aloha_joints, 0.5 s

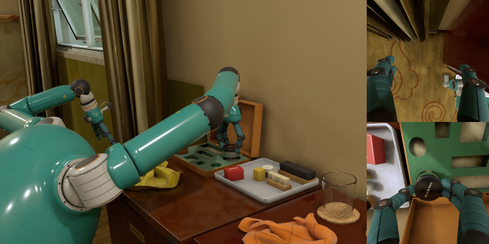R joints 143 36 -87 53 109 -97 -43, 638 -31 65, 0 0 -100, -2 100 0, 50, tips 0 -34 145, 12 33 146, -12 33 146. L joints 146 141 -87 139 -79 88 -60, 359 421 42, 33 0 -94, 1 -100 0, 126, tips 0 75 145, 12 -74 147, -12 -74 147. Torso joints 241. Base. Camera -139 -1131 520, 46 85 -26, 87 -50 -7
[2.546, 2.456, -1.527, 2.420, -1.383, 1.541, -1.048, 1.00, 0.000, 0.075, 0.145, 0.012, -0.074, 0.147, -0.012, -0.074, 0.147, 2.496, 0.636, -1.520, 0.933, 1.900, -1.689, -0.756, 0.39, 0.000, -0.034, 0.145, 0.012, 0.033, 0.146, -0.012, 0.033, 0.146, 0.241, 0.000, 0.000, 0.000]

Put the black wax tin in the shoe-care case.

[2.546, 2.456, -1.527, 2.420, -1.383, 1.541, -1.048, 1.00, 0.000, 0.075, 0.145, 0.012, -0.074, 0.147, -0.012, -0.074, 0.147, 2.487, 0.640, -1.519, 0.945, 1.894, -1.679, -0.750, 0.28, 0.000, -0.020, 0.143, 0.012, 0.022, 0.145, -0.012, 0.022, 0.145, 0.241, 0.000, 0.000, -0.001]
